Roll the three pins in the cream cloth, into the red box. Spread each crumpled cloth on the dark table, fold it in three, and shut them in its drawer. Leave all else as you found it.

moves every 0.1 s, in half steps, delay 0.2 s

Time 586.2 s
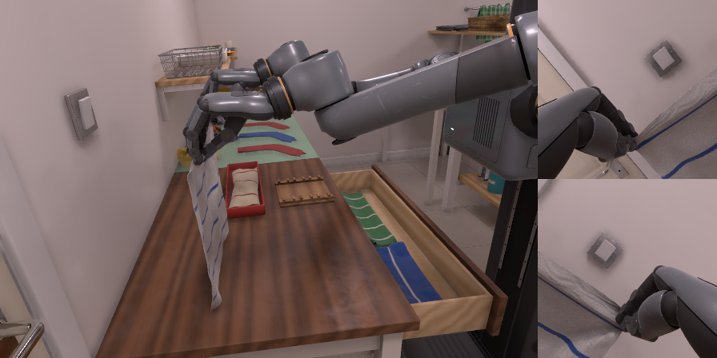C524 R465547453443582496418442494000t513542623i523545623m506552627r487547621e555560527 L470547387443582495581558506000t516457623i524449625m506451624r487452621e596508347

R524522503 L526522501e513518483
R524522503 L524522501
R524522503 L524522503
R522524503 L524524501
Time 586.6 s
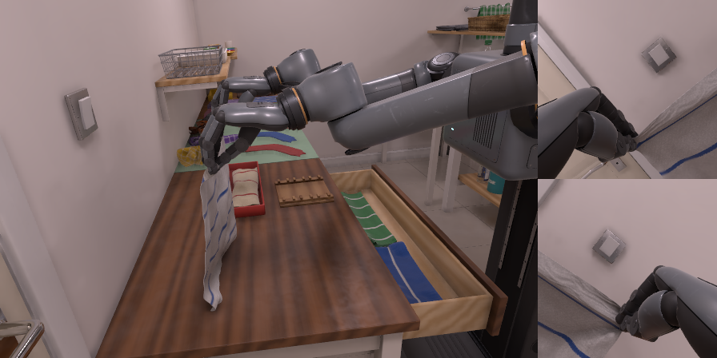C524 R470551453442582496419442494000t513542623i523545623m506552627r487547621e557563530 L475551387443582495581558507000t516457623i524449625m506451624r487452621e599511343

R522522503 L524524501
R522520503 L522520501
R522520503500500498500 L522520501500500498500
R520520503e505506512 L522520503
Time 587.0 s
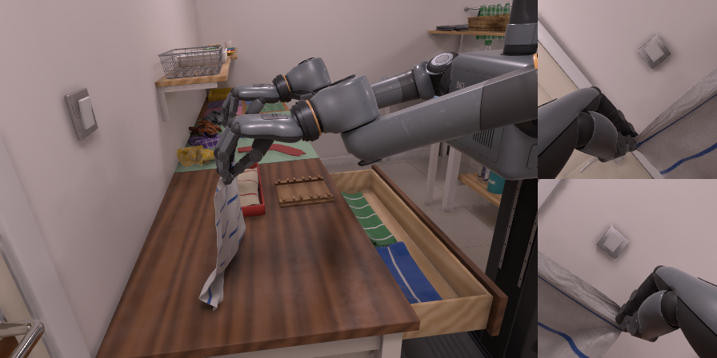C524 R475556453442582496419442494000t513542623i523545623m506552627r487547621e559567533 L480556388442582495581558506000t516457623i524449625m506451624r487452621e601514341

R520518503 L520518501
R520516503 L520518501
R518516501 L518516501
R516516501 L518516501500500498500
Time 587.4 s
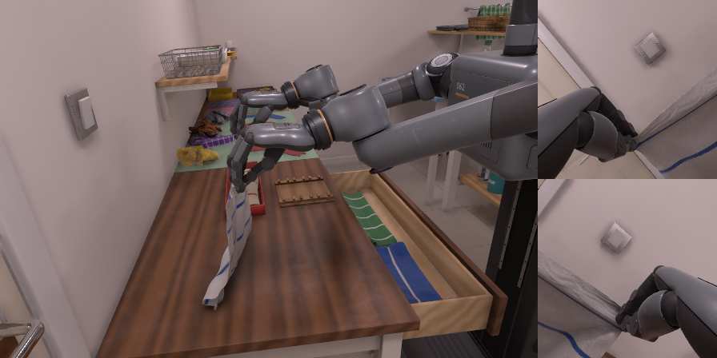C524 R480561454443582496418443495000t513542623i523545623m506552627r487547621e560569535 L484561388443582495582557506000t516457623i524449625m506451624r487452621e604516339

R516514503500500498500 L516514501
R514512503 L514512501
hold
hold
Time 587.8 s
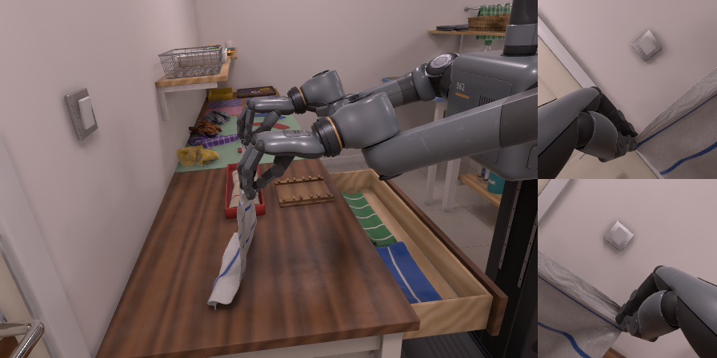C524 R483564454443582496418443494000t513542623i523545623m506552627r487547621e562572537 L488564388444583496582556506000t516457623i524449625m506451624r487452621e605517338

hold
L500500500
hold
hold
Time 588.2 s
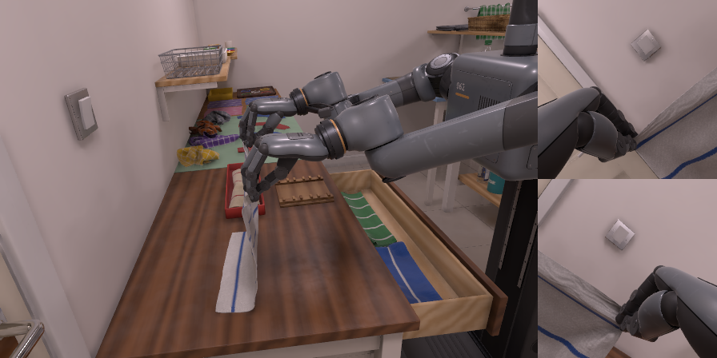C524 R484565454444583496418444494000t513542623i523545623m506552627r487547621e562572537 L489565389444583496582556506000t516457623i524449625m506451624r487452621e606517338

hold
hold
hold
hold
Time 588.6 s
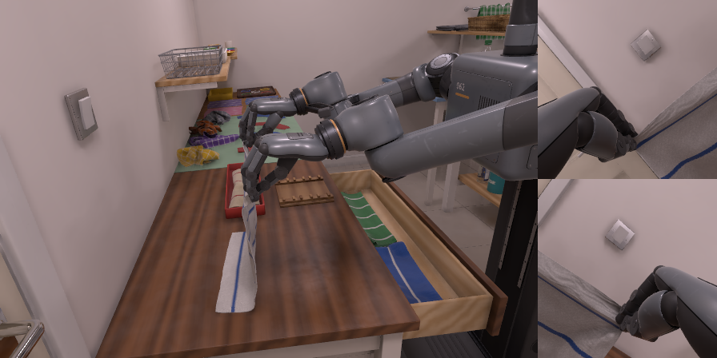C524 R484565454444583496418444494000t513542623i523545623m506552627r487547621e562572537 L489565389444583496582556506000t516457623i524449625m506451624r487452621e606517338

hold
hold
hold
hold
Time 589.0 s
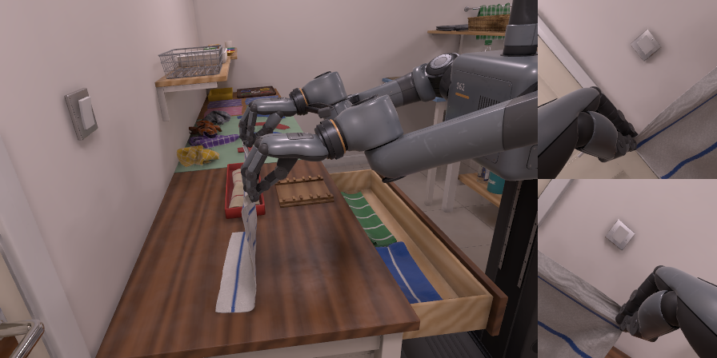C524 R484565454444583496418444494000t513542623i523545623m506552627r487547621e562572537 L489565389444583496582556506000t516457623i524449625m506451624r487452621e606517338

hold
hold
hold
hold
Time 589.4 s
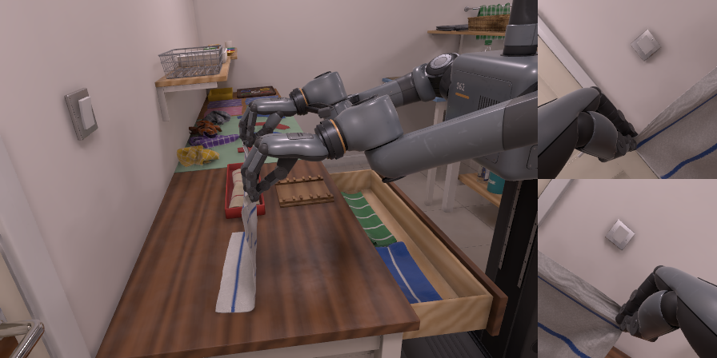C524 R484565454444583496418444494000t513542623i523545623m506552627r487547621e562572537 L489565389444583496582556506000t516457623i524449625m506451624r487452621e606517338

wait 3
R508506500 L506506500
R514514501 L514512501
R518516503 L518516501
R520516503 L520516501
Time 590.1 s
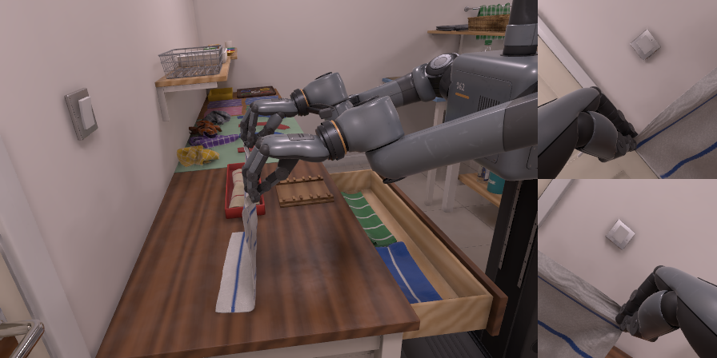C524 R485566454444583496418444494000t513542623i523545623m506552627r487547621e562573537 L490566389444583496582556506000t516457623i524449625m506451624r487452621e606517337

R520518501 L520518503
R520520501 L520520503
R520522501 L520520501
R522522501 L522520501e508500496
